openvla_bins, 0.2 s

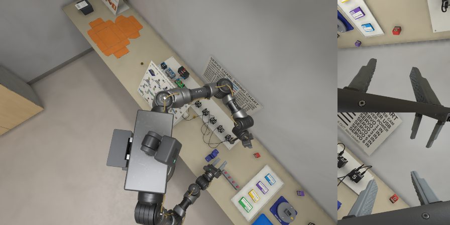R 382 351 1254, 72 -64 26, 40 8 -91, 60. L 553 204 1200, 58 42 70, -1 -85 52, 60. Base. Camera 2284, 6 -32 -94

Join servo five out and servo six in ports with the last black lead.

128 128 127 128 128 128 139 125 127 129 145 137 149 140 128 128 128
